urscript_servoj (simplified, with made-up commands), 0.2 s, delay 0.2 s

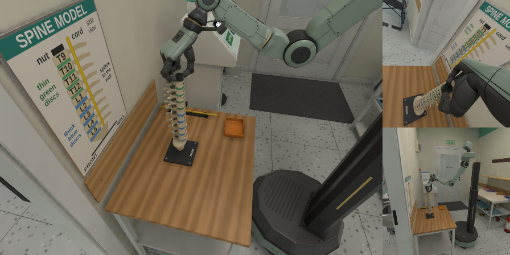R joints -29 32 89 23 -91 -34, 594 392 416, 0 -1 -100, 35 94 0, 14, tips 21 33 129, 24 79 130, 8 53 77, -13 50 68. Torso joints 837. Base. Camera 164 888 825, 43 -56 -71, -80 -60 -1
servoj([-0.5078, 0.5519, 1.5529, 0.3944, -1.5830, -0.5938])
rq_move(224)
set_thumb([0.021, 0.033, 0.129])
set_index([0.024, 0.079, 0.130])
set_middle([0.008, 0.053, 0.077])
set_ring([-0.013, 0.050, 0.068])
set_torso([0.837])
set_base([0.000, 0.000, 0.0000])

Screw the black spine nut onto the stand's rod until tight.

servoj([-0.4602, 0.7359, 1.2071, 0.6501, -1.7594, -1.1961])
rq_move(226)
set_thumb([0.022, 0.034, 0.128])
set_middle([0.008, 0.053, 0.078])
set_base([0.000, 0.000, 0.0004])
